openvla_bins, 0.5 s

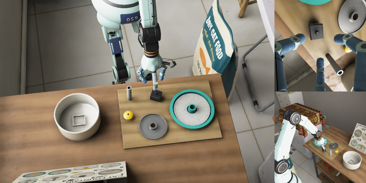R 70 -40 1759, 8 75 66, -79 45 -42, 63, tips 0 -41 146, 34 19 146, -34 20 146. Base. Camera 1622, -1 -50 -87

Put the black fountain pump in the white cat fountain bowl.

134 135 138 133 124 124 121 128 128 128 128 128 128 128 128 128 128 128 128
